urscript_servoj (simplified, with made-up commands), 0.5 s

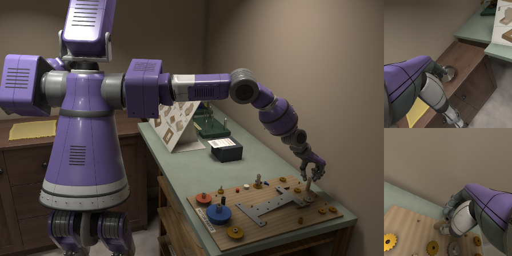R joints 25 102 -90 61 141 -4 24, 95 -823 70, 1 -4 -100, 18 -98 4, 21, tips 15 29 124, 24 66 125, 7 65 125, -10 40 66. L joints 69 43 -41 117 44 -99 48, 496 175 245, 0 0 -100, -100 0 0, 96, tips 15 12 123, 21 -106 124, 4 -106 125, -13 -107 122. Torso joints 513. Base. Camera -977 -325 725, 92 -2 -39, 0 -100 4
right: servoj([0.4331, 1.7861, -1.5629, 1.0634, 2.4561, -0.0683, 0.4207])
right: rq_move(198)
right: set_thumb([0.015, 0.029, 0.124])
right: set_index([0.024, 0.066, 0.125])
right: set_middle([0.007, 0.065, 0.125])
right: set_ring([-0.010, 0.040, 0.066])
left: servoj([1.2019, 0.7434, -0.7093, 2.0377, 0.7748, -1.7232, 0.8353])
left: rq_move(0)
left: set_thumb([0.015, 0.012, 0.123])
left: set_index([0.021, -0.106, 0.124])
left: set_middle([0.004, -0.106, 0.125])
left: set_ring([-0.013, -0.107, 0.122])
set_torso([0.513])
set_base([0.000, 0.000, 0.0000])

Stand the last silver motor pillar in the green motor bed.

right: servoj([0.4753, 1.7046, -1.6147, 0.9935, 2.4619, -0.0500, 0.4146])
right: rq_move(199)
right: set_thumb([0.015, 0.030, 0.124])
right: set_index([0.024, 0.065, 0.125])
right: set_middle([0.007, 0.064, 0.125])
right: set_ring([-0.010, 0.041, 0.066])
set_base([0.000, 0.000, 0.0001])
